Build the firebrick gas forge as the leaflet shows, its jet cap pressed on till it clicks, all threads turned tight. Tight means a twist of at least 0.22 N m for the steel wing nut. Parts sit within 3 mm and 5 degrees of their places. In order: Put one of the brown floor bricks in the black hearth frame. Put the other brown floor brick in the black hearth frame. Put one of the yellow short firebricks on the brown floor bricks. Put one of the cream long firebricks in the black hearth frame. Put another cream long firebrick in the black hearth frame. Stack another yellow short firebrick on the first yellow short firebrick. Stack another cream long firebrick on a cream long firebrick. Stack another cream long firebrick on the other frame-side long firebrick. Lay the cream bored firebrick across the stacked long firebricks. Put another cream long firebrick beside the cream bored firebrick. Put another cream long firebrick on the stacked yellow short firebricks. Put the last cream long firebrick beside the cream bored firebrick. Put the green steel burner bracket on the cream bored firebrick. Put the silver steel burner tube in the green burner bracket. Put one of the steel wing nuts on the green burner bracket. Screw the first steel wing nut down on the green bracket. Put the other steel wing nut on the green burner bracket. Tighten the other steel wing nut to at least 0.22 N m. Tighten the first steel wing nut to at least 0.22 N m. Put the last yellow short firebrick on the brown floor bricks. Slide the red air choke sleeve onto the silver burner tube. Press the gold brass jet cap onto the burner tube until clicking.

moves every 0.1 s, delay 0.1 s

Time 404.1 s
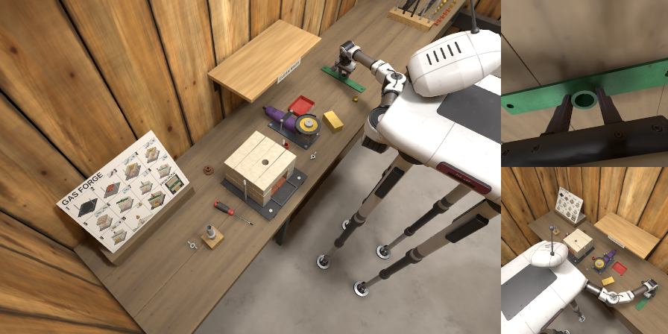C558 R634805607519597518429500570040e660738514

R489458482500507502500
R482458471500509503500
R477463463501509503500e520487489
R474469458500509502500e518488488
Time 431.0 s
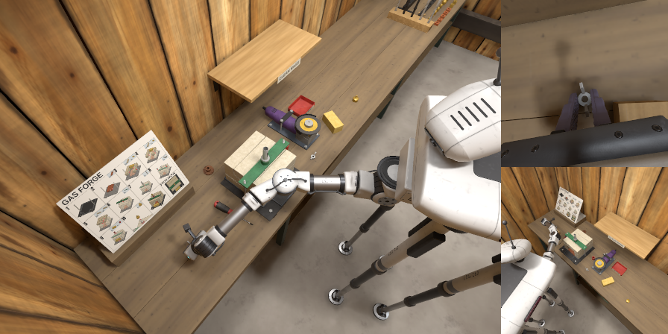C558 R431804348459586529557500582021e526732385

R514458514
R523459521500502500500
R529462528
R532465531500502499500
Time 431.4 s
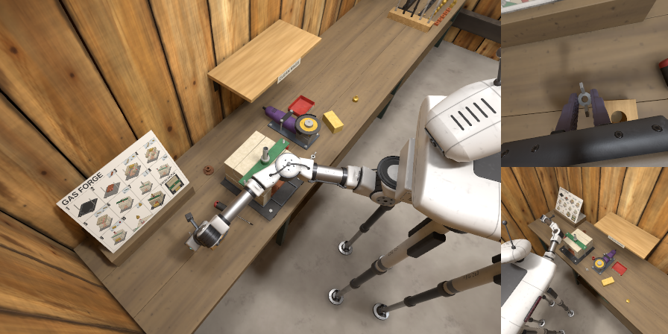C558 R438786354458586529558501581021e530719399

R534469534
R535471534500502499500
R536473535
R536474536500502499500
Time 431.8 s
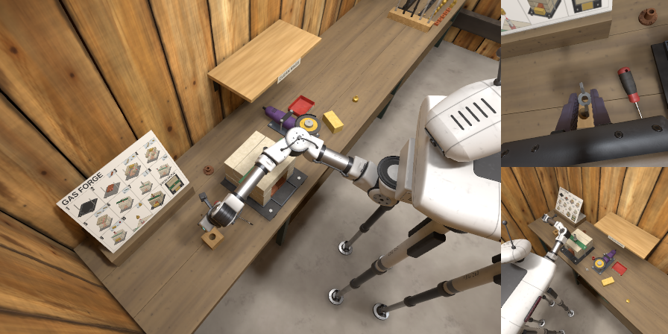C558 R452773369459586530560501580021e540708418

R537476536500502499500e530491541
R537477536500502499500e532496540
R537479537e534500540
R538479537500502499500e535504538
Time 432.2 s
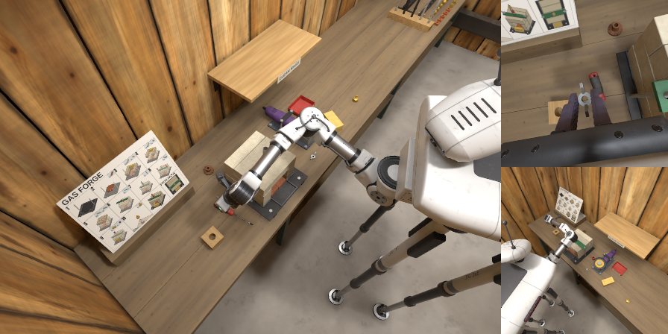C558 R468763384460586531562501579021e554704435

R537481536
R534485533500502500500
R528489528500502500500
R522493521
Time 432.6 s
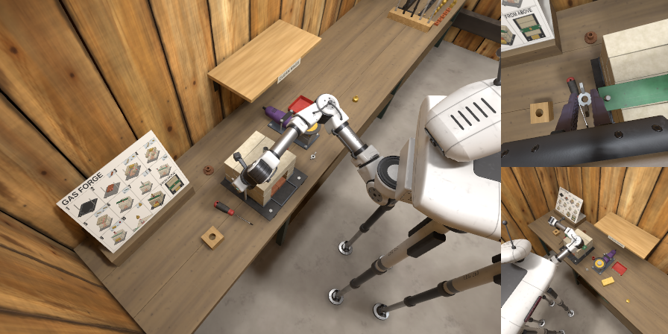C558 R483756399461586531564501577021e569703447

R512497512500501499500
hold
hold
hold
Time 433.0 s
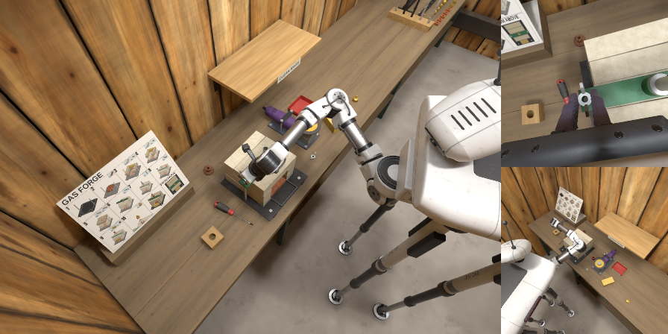C558 R487754403462587532564500576021e572703449

R500505499
R501511498
R501515498
R500516499
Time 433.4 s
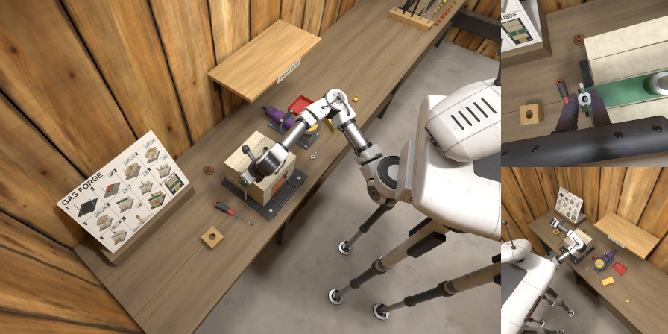C558 R487758402462587532564500576021e572704450

R500515499
R500513499
R500508500
hold
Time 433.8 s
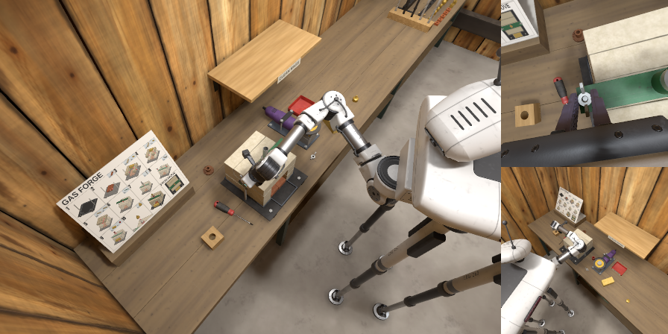C558 R487764402462587532565500576021e571707450

hold
R501500500500500500535
hold
hold
hold
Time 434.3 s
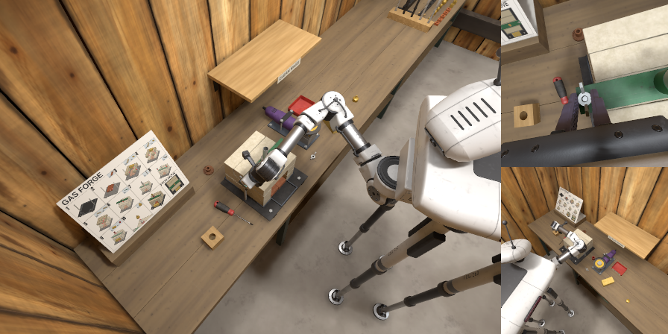C558 R487764402462587532564500576032e571707450

hold
hold
hold
R499500499495499495500
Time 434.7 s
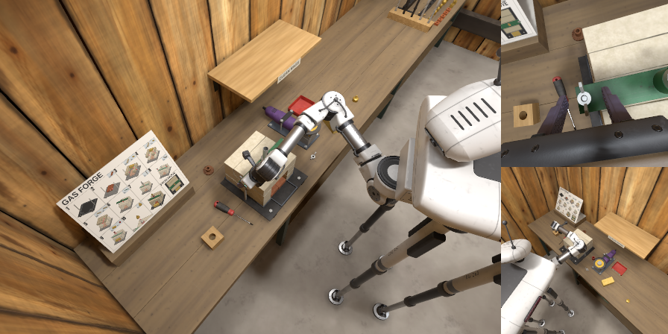C558 R487764402462587532564500576056e571707450

R498500497491499490500
R498500496489500487500
R499501496488500486500
R499500496488500487500
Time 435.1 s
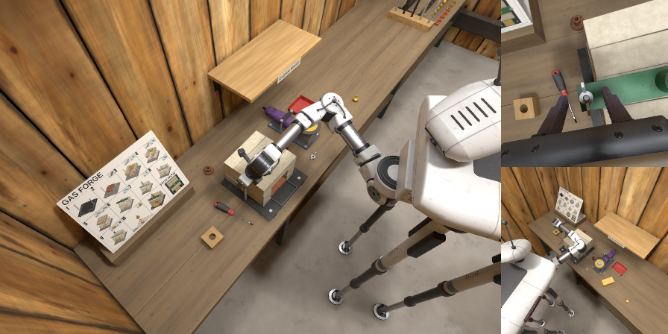C558 R487764401475595520564501577056e568710450

R499500496489500487500
R499500496489500487500
R499499496489500488500
R500499498493500492500
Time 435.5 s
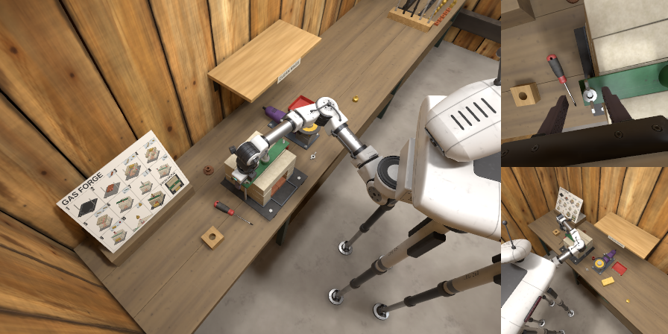C558 R486764399494600503564501577056e564714448

hold
hold
hold
R509500491
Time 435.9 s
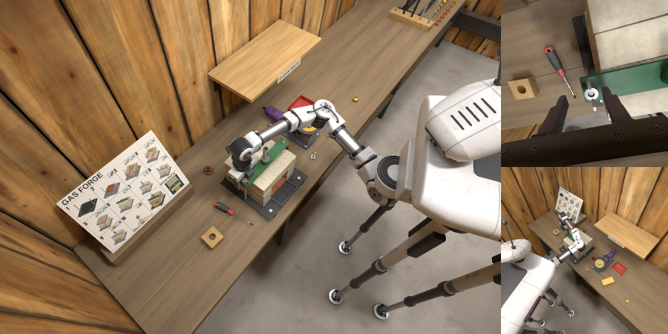C558 R487763399499600499564501577056e563715447

R516500481
R507500475
R492500476
R482501482
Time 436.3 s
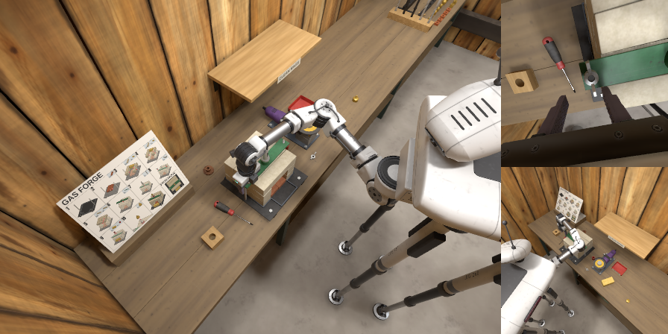C558 R490763391499600500564501577056e561714445

R478501491
R472501508
R468501523
R478501528
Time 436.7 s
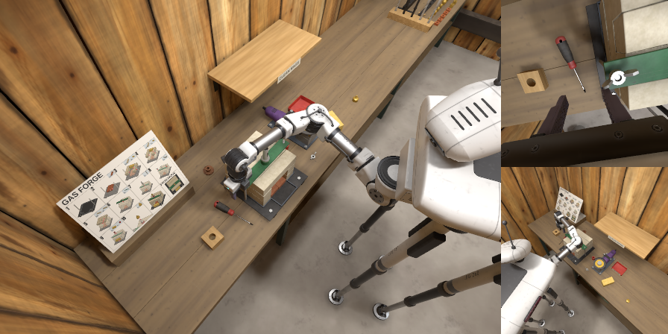C558 R479764390499600499564501577056e554715440

R494500525
R510500523
R520500520e520503518
R526500509
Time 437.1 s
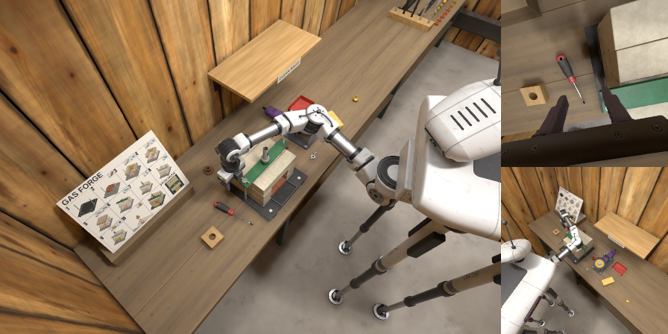C558 R478764400499600499564501577056e559715444

R528500495
R526500482
R521500474
R507500472
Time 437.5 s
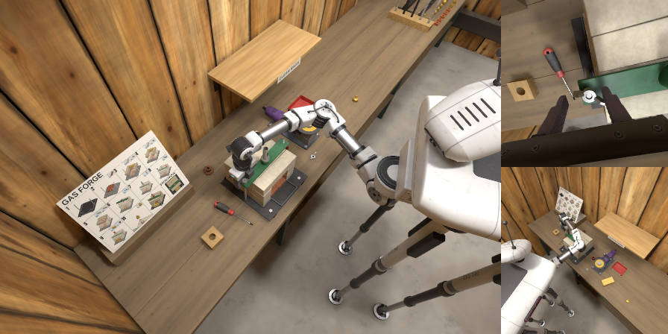C558 R489764397498600500564501577056e564715448

R493500474
R483500480
R478500489
R471500507
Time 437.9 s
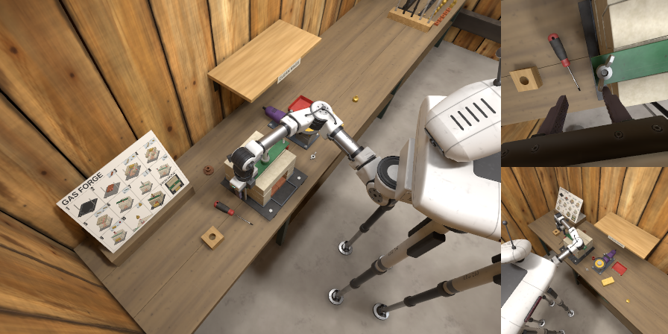C558 R486764388499600500564501577056e557714442

R468501522
R477501527
R492501524
R509500523
